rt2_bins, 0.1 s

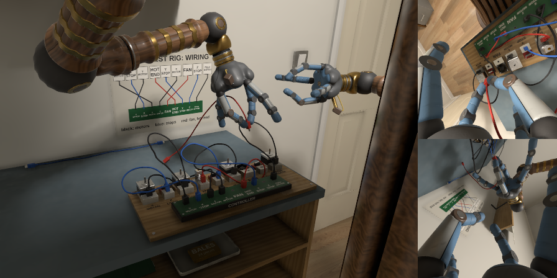R 582 -326 253, 33 94 0, 0 0 100, 24, tips 0 -22 179, 146 0 157, 0 22 179, -143 0 160. L 519 -112 173, -27 -28 -92, -26 94 -22, 5, tips 0 12 179, 116 0 176, 1 -12 179, -116 0 177. Base. Camera -177 386 451, 82 -44 -37, -47 -88 1

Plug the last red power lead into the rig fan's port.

0 128 128 128 128 128 128 224 128 128 128 128 128 128 128 128 128 128 128 128 122 128 120 144 113 114 255 128 128 128 128 128 128 128 128 128 128 128 128 128 128 128
